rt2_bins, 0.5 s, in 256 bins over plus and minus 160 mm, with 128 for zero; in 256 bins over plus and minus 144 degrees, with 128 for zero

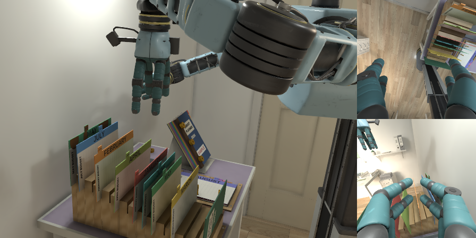R 522 -187 360, 37 92 -10, 91 -38 -15, 12, tips 19 -14 131, 19 15 131, -19 14 131, -19 -14 131. L 416 217 461, 0 0 -100, 0 -100 0, 112, tips 19 66 131, 19 -66 131, -19 -66 131, -19 66 131. Base. Camera 301 895 663, 8 -94 -33, -99 -11 6

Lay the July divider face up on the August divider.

0 160 138 89 123 124 134 227 128 128 128 128 128 128 128 128 128 128 128 128 128 128 128 128 128 128 0 128 128 128 128 128 128 128 128 128 128 128 128 128 128 128
